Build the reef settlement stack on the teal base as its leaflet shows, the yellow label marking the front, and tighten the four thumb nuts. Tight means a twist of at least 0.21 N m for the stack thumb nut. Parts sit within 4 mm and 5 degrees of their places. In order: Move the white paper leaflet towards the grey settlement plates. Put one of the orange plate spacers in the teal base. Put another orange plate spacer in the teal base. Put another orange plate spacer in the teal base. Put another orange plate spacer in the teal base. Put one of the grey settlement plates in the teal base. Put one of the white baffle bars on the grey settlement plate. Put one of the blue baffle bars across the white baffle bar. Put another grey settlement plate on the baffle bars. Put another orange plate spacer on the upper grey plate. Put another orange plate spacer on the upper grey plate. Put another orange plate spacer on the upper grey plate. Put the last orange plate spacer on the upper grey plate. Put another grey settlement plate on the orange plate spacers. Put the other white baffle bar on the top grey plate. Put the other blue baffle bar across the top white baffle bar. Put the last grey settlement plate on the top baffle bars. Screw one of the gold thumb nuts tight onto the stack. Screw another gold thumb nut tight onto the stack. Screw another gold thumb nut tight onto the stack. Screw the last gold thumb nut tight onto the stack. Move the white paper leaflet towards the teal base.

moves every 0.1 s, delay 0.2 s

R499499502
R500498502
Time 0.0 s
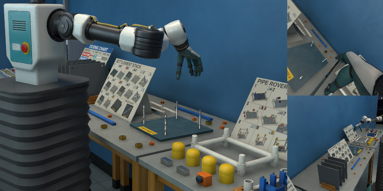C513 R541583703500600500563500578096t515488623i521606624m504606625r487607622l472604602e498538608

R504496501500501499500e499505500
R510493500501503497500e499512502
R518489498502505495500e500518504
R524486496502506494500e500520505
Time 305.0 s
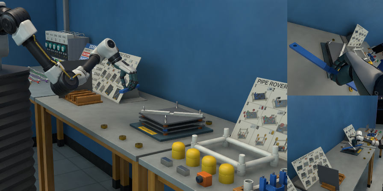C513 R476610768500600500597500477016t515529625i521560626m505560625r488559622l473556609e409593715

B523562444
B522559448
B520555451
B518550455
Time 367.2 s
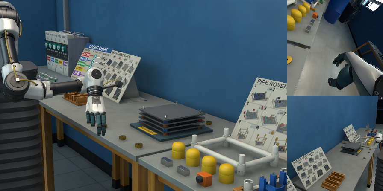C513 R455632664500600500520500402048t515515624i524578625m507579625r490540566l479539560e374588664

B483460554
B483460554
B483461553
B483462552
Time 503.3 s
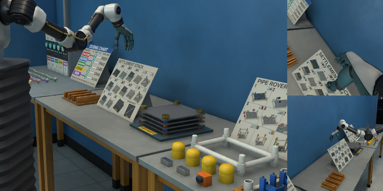C513 R460568848496600492553509584070t515504625i521589625m504589625r487589622l473589609e410553772

R460491507494489505500
R477494503496493503500
R491497500
hold
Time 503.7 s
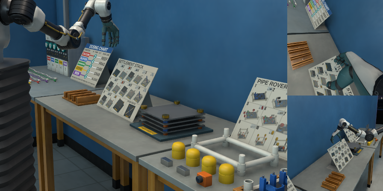C513 R444565851492598484537518591070t515504625i521589625m504589625r487589622l473588609e403551778

hold
hold
hold
hold
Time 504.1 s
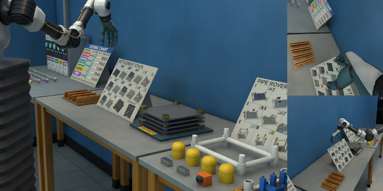C513 R444565851492598484537518591070t515504625i521589625m504589625r487589622l473588609e403551778

hold
hold
hold
hold
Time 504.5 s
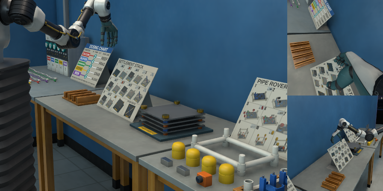C513 R444565851492598484537518591070t515504625i521589625m504589625r487589622l473588609e403551778

hold
hold
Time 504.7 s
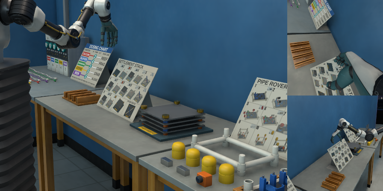C513 R444565851492598484537518591070t515504625i521589625m504589625r487589622l473588609e403551778

hold
R498498499
done
